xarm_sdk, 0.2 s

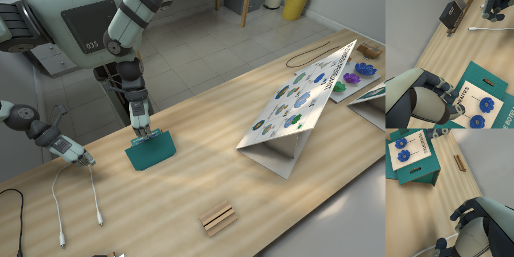R 368 -206 81, 0 0 -100, 85 53 0, 22, tips 13 16 91, 14 64 91, 6 36 62, -8 34 56. L 373 -11 111, -9 -1 -100, -95 29 8, 13, tips 13 -27 105, 18 -52 106, 3 -52 105, -10 -52 102. Base. Camera 764 -5 608, -52 24 -82, 47 88 -5
right.set_servo_cartesian([367.7, -205.7, 81.0, 179.8, 0.2, 121.9])
right.set_gripper_position(230)
right.move_thumb(13.5, 15.5, 90.5)
right.move_index(13.7, 63.6, 91.3)
right.move_middle(5.7, 36.2, 61.9)
right.move_ring(-8.4, 34.0, 55.7)
left.set_servo_cartesian([373.0, -10.9, 110.8, 175.1, -2.4, -106.7])
left.set_gripper_position(134)
left.move_thumb(12.9, -26.9, 104.9)
left.move_index(17.8, -52.2, 105.9)
left.move_middle(3.1, -52.1, 105.5)
left.move_ring(-10.0, -52.3, 101.6)
base.move(0.0, 0.0, 0.0)

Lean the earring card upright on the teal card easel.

right.set_servo_cartesian([367.7, -205.6, 81.0, 179.8, 0.3, 121.9])
right.set_gripper_position(231)
right.move_thumb(13.4, 15.3, 90.5)
right.move_middle(5.7, 36.2, 62.0)
right.move_ring(-8.4, 34.2, 55.3)
left.set_servo_cartesian([370.3, -8.6, 135.9, 175.1, -2.3, -106.7])
left.set_gripper_position(193)
left.move_thumb(12.9, -22.9, 104.9)
left.move_index(17.8, -55.7, 105.9)
left.move_middle(3.1, -56.1, 105.5)
left.move_ring(-11.0, -56.4, 102.6)
